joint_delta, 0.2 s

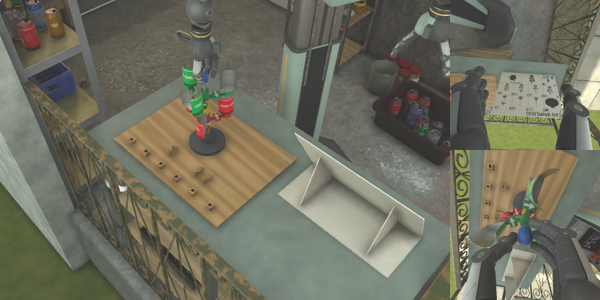R joints 116 22 91 126 67 14 -15, 164 -582 326, -1 1 -100, -70 71 2, 23, tips 0 -21 145, 23 16 147, 0 20 147, -23 16 146. L joints 128 2 -110 93 -69 37 23, 481 -48 448, 0 0 -100, 93 37 0, 126, tips 0 76 145, 23 -74 147, 0 -74 147, -23 -74 147. Torso joints 886. Camera 1229 -951 1232, -62 25 -75, 38 92 0

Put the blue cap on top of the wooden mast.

R489507518500492481500485t500502499i500500500m500496499r500500500 L500503500503500499500500
